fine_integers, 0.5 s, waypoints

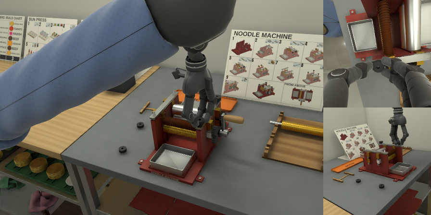R 339 -787 183, 0 0 -100, 70 -71 0, 17, tips 0 -21 176, 15 19 177, -15 20 177. Base. Camera -506 -666 760, 85 -1 -52, -7 -99 -11
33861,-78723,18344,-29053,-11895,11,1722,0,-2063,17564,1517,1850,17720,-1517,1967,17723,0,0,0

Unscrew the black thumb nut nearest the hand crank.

33684,-78968,18420,-20088,-24156,-27,158,0,-646,17085,1517,697,17382,-1517,763,17339,-2,-3,0
